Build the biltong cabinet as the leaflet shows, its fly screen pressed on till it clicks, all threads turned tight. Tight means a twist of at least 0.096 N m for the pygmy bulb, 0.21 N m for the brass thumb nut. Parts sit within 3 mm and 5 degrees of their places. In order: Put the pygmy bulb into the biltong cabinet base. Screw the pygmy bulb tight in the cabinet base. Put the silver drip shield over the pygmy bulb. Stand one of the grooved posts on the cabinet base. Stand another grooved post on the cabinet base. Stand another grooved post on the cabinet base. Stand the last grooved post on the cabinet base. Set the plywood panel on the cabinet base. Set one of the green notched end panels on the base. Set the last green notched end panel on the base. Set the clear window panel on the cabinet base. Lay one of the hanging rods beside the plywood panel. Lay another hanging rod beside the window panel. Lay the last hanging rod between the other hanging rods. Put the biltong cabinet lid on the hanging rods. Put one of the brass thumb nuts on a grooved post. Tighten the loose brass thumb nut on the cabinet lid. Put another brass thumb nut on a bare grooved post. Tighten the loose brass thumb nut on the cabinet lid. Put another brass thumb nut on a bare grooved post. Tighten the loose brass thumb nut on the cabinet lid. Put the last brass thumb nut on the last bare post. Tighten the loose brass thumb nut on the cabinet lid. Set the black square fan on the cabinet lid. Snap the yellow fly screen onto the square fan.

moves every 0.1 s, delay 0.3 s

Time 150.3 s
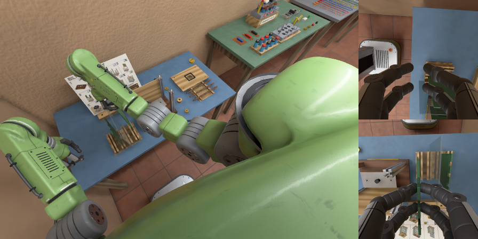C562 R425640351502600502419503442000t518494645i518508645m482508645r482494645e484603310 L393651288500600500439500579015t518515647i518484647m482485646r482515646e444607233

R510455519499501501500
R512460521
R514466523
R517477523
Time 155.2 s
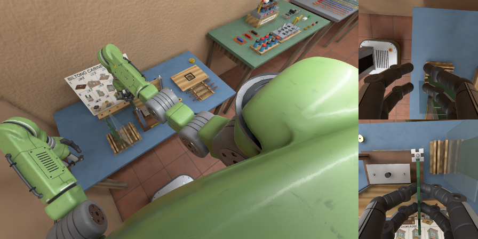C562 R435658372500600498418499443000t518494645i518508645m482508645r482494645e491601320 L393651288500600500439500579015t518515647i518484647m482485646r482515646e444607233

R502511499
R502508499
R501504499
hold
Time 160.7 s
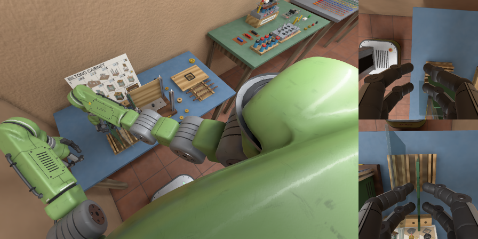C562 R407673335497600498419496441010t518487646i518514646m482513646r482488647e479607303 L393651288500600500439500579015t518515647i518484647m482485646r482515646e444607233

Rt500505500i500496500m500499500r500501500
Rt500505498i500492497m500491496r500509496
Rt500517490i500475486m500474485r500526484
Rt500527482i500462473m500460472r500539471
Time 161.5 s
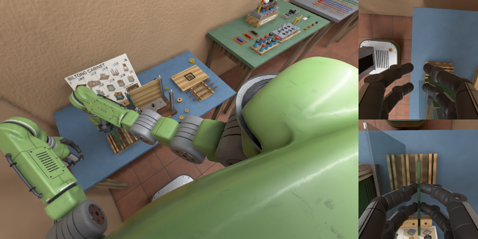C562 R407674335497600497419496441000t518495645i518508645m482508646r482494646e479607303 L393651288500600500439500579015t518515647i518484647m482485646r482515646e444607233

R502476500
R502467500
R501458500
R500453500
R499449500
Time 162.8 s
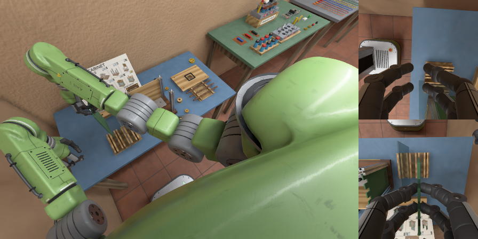C562 R406628337497600498419497441000t518495645i518508645m482508646r482494646e475587305 L393651288500600500439500579015t518515647i518484647m482485646r482515646e444607233

R533476530
R537482532500501499500
R539485532
R540487533e522481513 Le499501501
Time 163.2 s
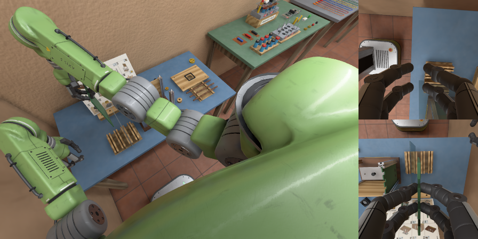C562 R413612345498600499419498441000t518495645i518508645m482508646r482494646e478575309 L393651288500600500439500579015t518515647i518484647m482485646r482515646e444607233

R541489533500500499500e521485514 Le499502501
R540492533e518495515
R540496533501500499500
R540498533
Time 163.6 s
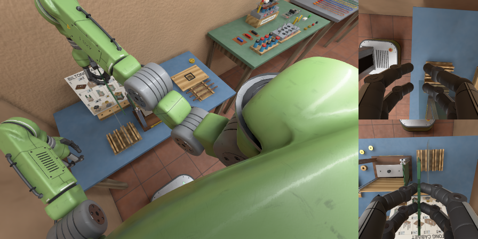C562 R428606359499600499418498442000t518495645i518508645m482508646r482494646e487569315 L393651288500600500439500579015t518515647i518484647m482485646r482515646e444608233

R540501533
R540503533500500499500
R540503533
R540504532501500499500
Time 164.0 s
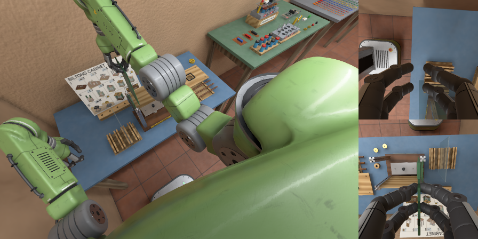C562 R445604374499600499419499442000t518495645i518508645m482508646r482494646e495568321 L393651288500600500439500579015t518515647i518484647m482485646r482515646e444609233

R540504530
R537503527501500499500
R533502523
R526501518
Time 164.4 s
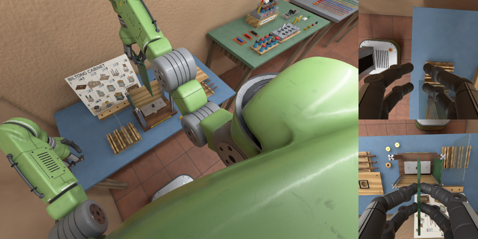C562 R461606388500600499419500442000t518495645i518508645m482508646r482494646e502568328 L393651288500600500439500579015t518515647i518484647m482485646r482515646e444609233

R521500514
R515500509
R509499505
R505500502
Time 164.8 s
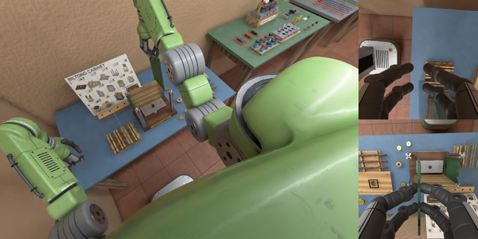C562 R475607399501600500419500442000t518495645i518508645m482508646r482494646e508568333 L393651288500600500439500579015t518515647i518484647m482485646r482515646e444609233

hold
hold
hold
hold
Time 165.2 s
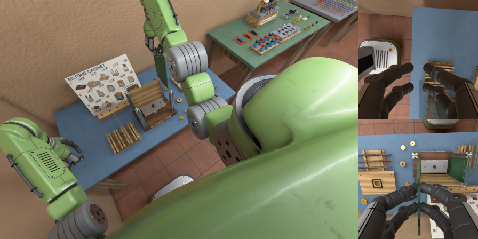C562 R479608402501600500419501442000t518495645i518508645m482508646r482494646e510568335 L393651288500600500439500579015t518515647i518484647m482485646r482515646e444609233

hold
R499498497
hold
R500499497
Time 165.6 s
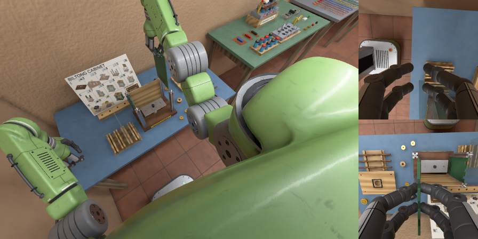C562 R479608403501600500419501442000t518495645i518508645m482508646r482494646e510568335 L393651288500600500439500579015t518515647i518484647m482485646r482515646e444609233

hold
hold
R504504501
R508508504
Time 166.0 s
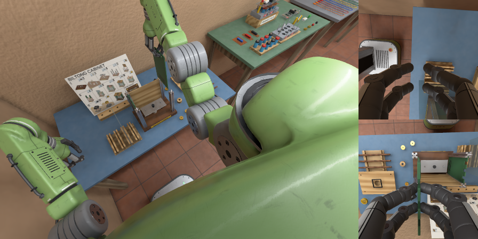C562 R479607402501600500419501442000t518495645i518508645m482508646r482494646e510568335 L393651288500600500439500579015t518515647i518484647m482485646r482515646e444609233

R510510505500500501500
R509509504
R506509502
R503507500
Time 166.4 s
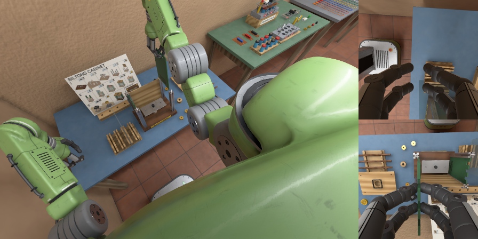C562 R481610403501600500419501442000t518495645i518508645m482508646r482494646e511569336 L393651288500600500439500579015t518515647i518484647m482485646r482515646e444609233

R501506499
R500505498
R500505498
R500504498
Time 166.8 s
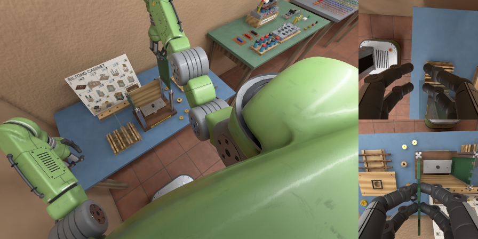C562 R482614405500600500419500442000t518495645i518508645m482508646r482494646e512573336 L393651288500600500439500579015t518515647i518484647m482485646r482515646e444609233

R501503499
Rt500527482i500459468m500459468r500540469
hold
hold
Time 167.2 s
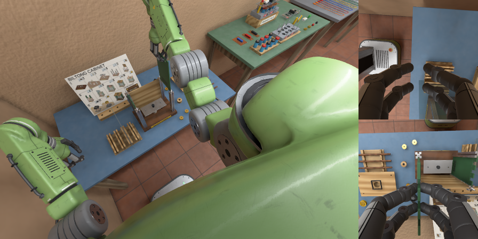C562 R482616405500600500419500442000t518495645i518508645m482508646r482494646e512575336 L393651288500600500439500579015t518515647i518484647m482485646r482515646e444609233

R500506498
R500516498
R501529498
R501537498
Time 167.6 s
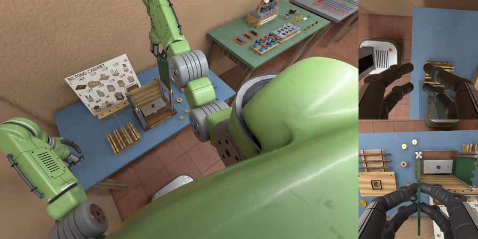C562 R482617405500600500419500442000t518495645i518508645m482508646r482494646e512575336 L393651288500600500439500579015t518515647i518484647m482485646r482515646e444609233

R501542498
R501543499
R501544499
R500544498
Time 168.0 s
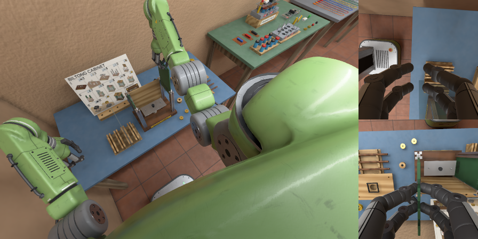C562 R482630405500600500419500442000t518495645i518508645m482508646r482494646e512584336 L393651288500600500439500579015t518515647i518484647m482485646r482515646e444609233

R500543498
R501542498
R501538499
R501532499
